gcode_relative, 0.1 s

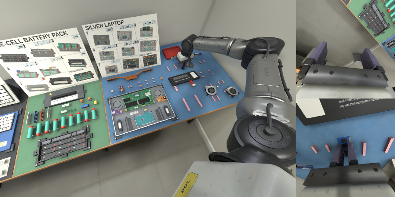R 420 -649 13, 0 0 -100, 46 89 0, 15. L 511 402 333, 0 0 -100, 0 -100 0, 94. Base. Head -48 62. Camera 203 -48 612, 31 -35 -88, -74 -67 0

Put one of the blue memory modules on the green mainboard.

T1 G91 G1 X0.2 Y-0.3 Z1.0 A0.0 B0.0 C0.0 S10.5
